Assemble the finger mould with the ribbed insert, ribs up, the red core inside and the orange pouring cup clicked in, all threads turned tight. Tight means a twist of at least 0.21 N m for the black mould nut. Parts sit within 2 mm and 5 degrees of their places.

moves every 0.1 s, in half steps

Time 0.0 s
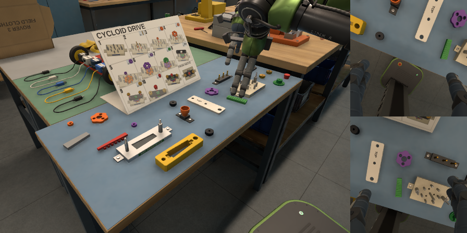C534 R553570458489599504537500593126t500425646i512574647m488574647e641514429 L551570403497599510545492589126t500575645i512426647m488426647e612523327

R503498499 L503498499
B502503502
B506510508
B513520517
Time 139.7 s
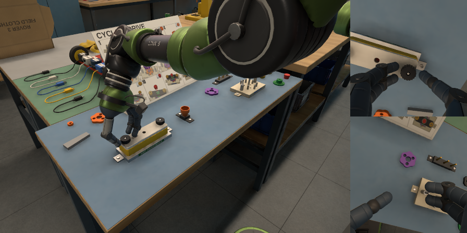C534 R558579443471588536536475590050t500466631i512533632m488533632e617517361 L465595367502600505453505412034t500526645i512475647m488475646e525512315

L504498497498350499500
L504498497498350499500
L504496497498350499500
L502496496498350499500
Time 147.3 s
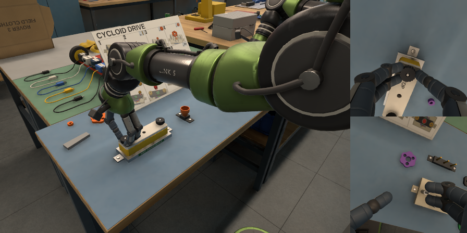C534 R558579443471588537536475590050t500466631i512533632m488533632e617517361 L465596368504600498414505551021t500520645i512482647m488482646e535517300

L502494496500388500500t500503500i500497500m500497500
L500492496500370500500t500503500i500496500m500496500
L499492497499358502500t500505500i500493500m500495501
L499492497499354502500i500495500
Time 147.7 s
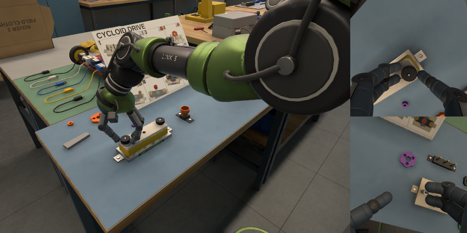C534 R558579443471588537536475590050t500466631i512533632m488533632e617517361 L465595367506600501401506487029t500524645i512478647m488478646e532516305

L500494500499352502500t500502500
L501496498499352502500
L501498498497352501500m500499500
L502498496497352501500
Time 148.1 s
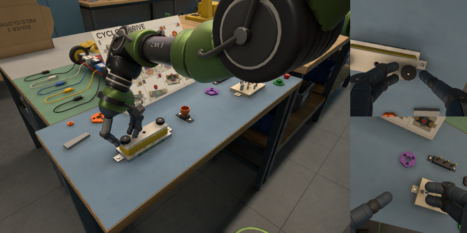C534 R558579443471588536536475590050t500466631i512533632m488533632e617517361 L465595367503600505443505418034t500527645i512475647m488476647e525513315

L502498496498352499500
L504498497498352499500
L504496497498352499500
L504496497498352499500
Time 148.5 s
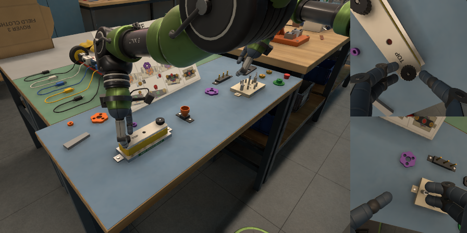C534 R558579443471588536536475590050t500466631i512533632m488533632e617517361 L465595368498600505522505403034t500526645i512475647m488475647e516507322

L504496497498352499500
L502498496499352497500
L501498498501352498500
L503498499501352498500
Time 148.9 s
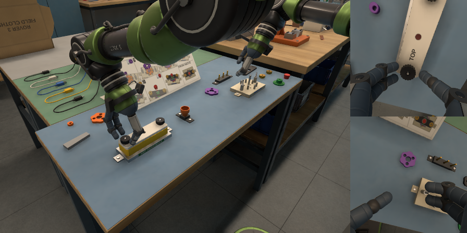C534 R558579443471588536536475590050t500466631i512533632m488533632e617517361 L465595368496600502587505451034t500526645i512475647m488475647e511506321

L503498499500354500500
L503498499501352498500
L502498501501352498500
L502498501501352498500
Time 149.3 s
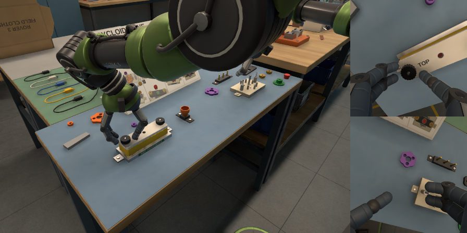C534 R558579443471588536536475590050t500466631i512533632m488533632e617517361 L465595368495600498595505531034t500526645i512475647m488475647e515510313

L502500501500352500500
L503500499500352500500
L503504499502352501500
L501506498502354501500
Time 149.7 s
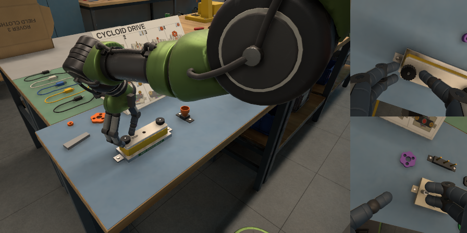C534 R558579443471588536536475590050t500466631i512533632m488533632e617517361 L465595368499600495541506591034t500526645i512475647m488475647e525515304

L500506500504382502500
L502502501504428502500
hold
hold
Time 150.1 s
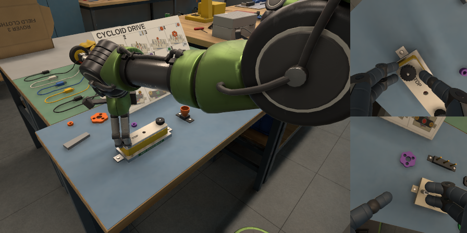C534 R558579443471588537536475590050t500466631i512533632m488533632e617517361 L465596368501600496491504599034t500526645i512475647m488475647e531517300

hold
hold
L501500498500500500500t500495500i500506500m500506500
hold
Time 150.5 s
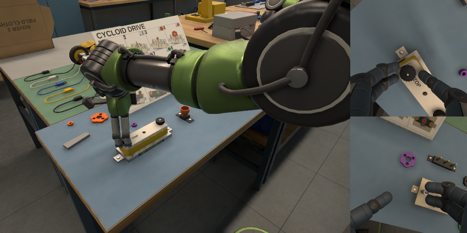C534 R558579443471588536536475590050t500466631i512533632m488533632e617517361 L465596368501600496490504599030t500524645i512477647m488478647e531517300

Lt500495500i500506500
Lt500495500i500506500m500506500
Lt500495500i500506500m500506500
Lt500499500i500503500m500503500
Lt500484493i500514494m500513494
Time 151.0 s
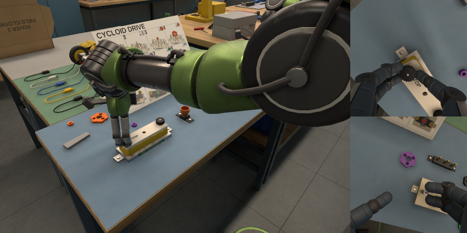C534 R558579443471588536536475590050t500466631i512533632m488533632e617517361 L465596368501600496490504599021t500520646i512482648m488482648e531517300

Lt500469483i500526487m500525488
L503498499500510500500t500461474i500533482m500532482
L503498499498552499500m500531483
L504498497500598500500t500463476m500532483
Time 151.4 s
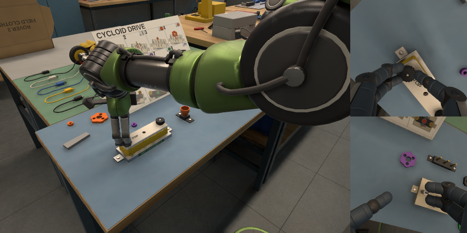C534 R558579443471588536536475590050t500466631i512533632m488533632e617517361 L465596368500600495497505600016t500517644i512484646m488484646e530517301

L504496497500634500500
L505496496503650499500
L505496496501656498500
L503496495501656498500
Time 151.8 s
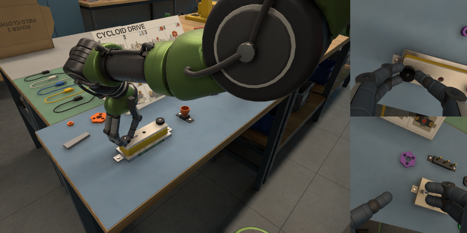C534 R558579443471588536536475590050t500466631i512533632m488533632e617517361 L465597368496600496568506573016t500517644i512484647m488484646e521513307

L503496495501656498500
L503496495499656497500
L500496496499656497500
L500496496499656497500
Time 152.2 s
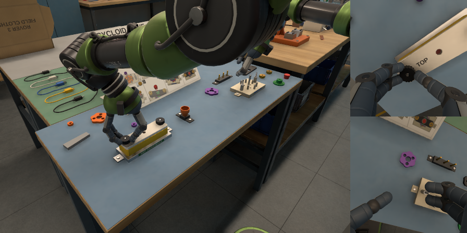C534 R558579443471588536536475590050t500466631i512533632m488533632e617517361 L465597368494600500600506495016t500517644i512484647m488484646e513508316

L500496496499656497500
L500496496498654499500
L500496496498648499500
L499496497498638499500
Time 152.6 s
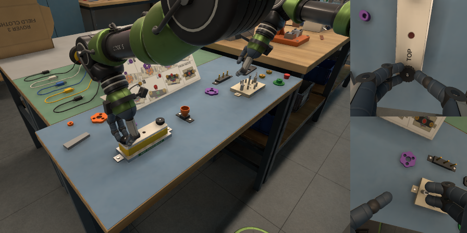C534 R558579443471588536536475590050t500466631i512533632m488533632e617517361 L465597367497600505562506421016t500517644i512484647m488484646e512506322

L499496497497624501500
L499496497497612501500
L501496498497600501500
L501496498498592499500t500464477i500533482
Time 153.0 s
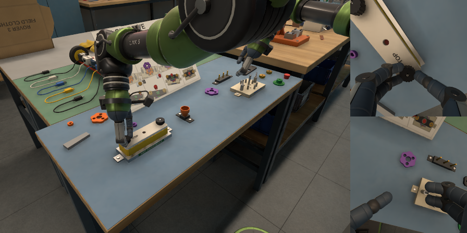C534 R558579443471588536536475590050t500466631i512533632m488533632e617517361 L465597367500600505500505400016t500517644i512484647m488484646e517508321

L501496498498582499500
L501496498500574500500
L501496498499564502500
L501496498499558502500
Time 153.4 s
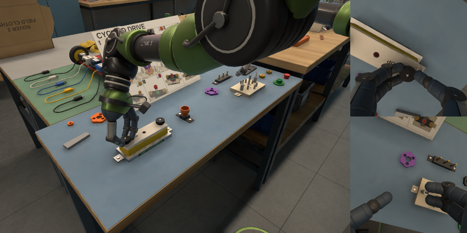C534 R558579443471588536536475590050t500466631i512533632m488533632e617517361 L465597367502600504459505409016t500517644i512484647m488484646e522511318

L501496498499552502500
L501496498500548500500
L501496498500542500500
L501496498500538500500
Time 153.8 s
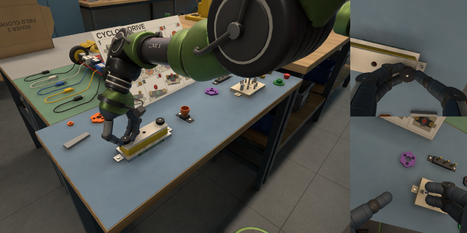C534 R558579443471588536536475590050t500466631i512533632m488533632e617517361 L465597367503600503436504423016t500517644i512485646m488484646e525513315

L500496500502534501500
L500496500502530501500
L500496500500522500500
hold
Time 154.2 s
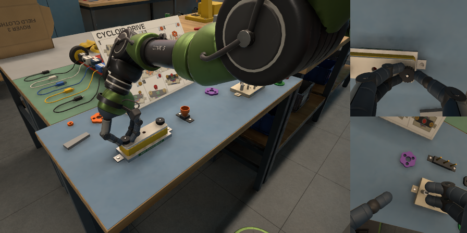C534 R558579443471588536536475590050t500466631i512533632m488533632e617517361 L465596367504600503425505435016t500517644i512485646m488484646e527514312

hold
hold
L501496498501504503500m500533482
L501496498501516503500
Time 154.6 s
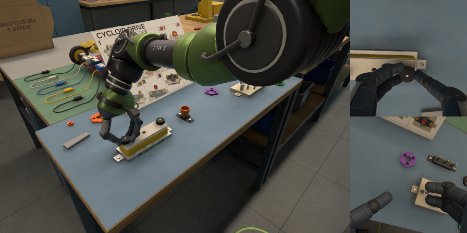C534 R558579443471588536536475590050t500466631i512533632m488533632e617517361 L465596367504600503423505436016t500517644i512485646m488484646e527514312

L500496500500528500500
L500496500500536500500
L500496500500536500500
L502496501500534500500
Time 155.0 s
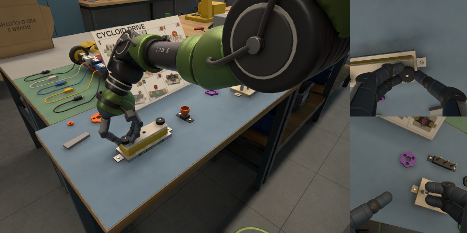C534 R558579443471588536536475590050t500466631i512533632m488533632e617517361 L465596367504600502414505450016t500517644i512485646m488484646e529514310

L502496501500530500500
L503496499500522500500
hold
Lt500464478i500534481m500531483
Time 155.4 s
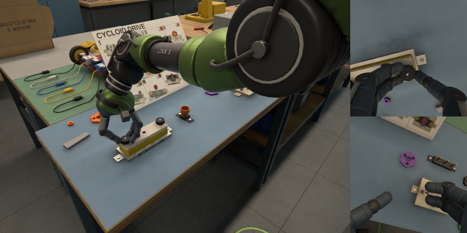C534 R558579443471588536536475590050t500466631i512533632m488533632e617517361 L464596368505600501408505460016t500517644i512483647m488486646e530515309

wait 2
Lt500480491i500519492m500516493
Lt500500499i500501500m500501500
Lt500501500i500499500m500499500
Lt500502500i500498500m500498500
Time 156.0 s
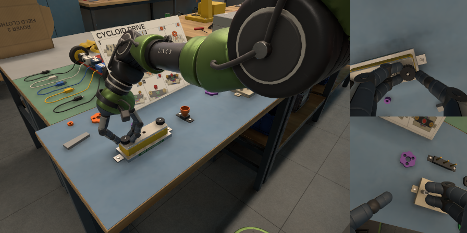C534 R558579443471588536536475590050t500466631i512533632m488533632e617516361 L464596368504600502408505461021t500520644i512481647m488483647e530515309

L503498495500500500500t500502500i500497500m500497500
L502500496t500508500i500491499m500490499
Lt500513500i500489499m500486499
Lt500510501
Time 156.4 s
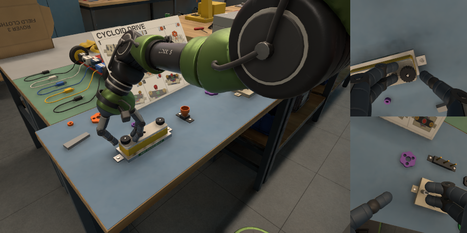C534 R558579443471588536536475590050t500466631i512533632m488533632e617517361 L465596367504600501408505461040t500530644i512473646m488472646e530515308

Lt500504501m500495500
Li500499500
hold
L501498498
L501490498
L501476498
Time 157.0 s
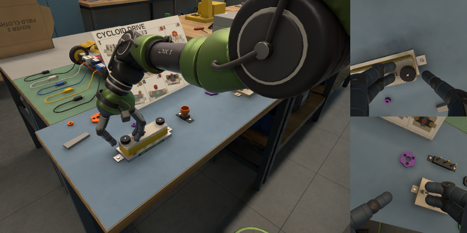C534 R558579443471588536536475590050t500466631i512533632m488533632e617517361 L465596367504600501408505461044t500531645i512470646m488470646e530515309

L511462508504502505500
L527450526511506513500
L552454548521514525500
L573466568534526538500
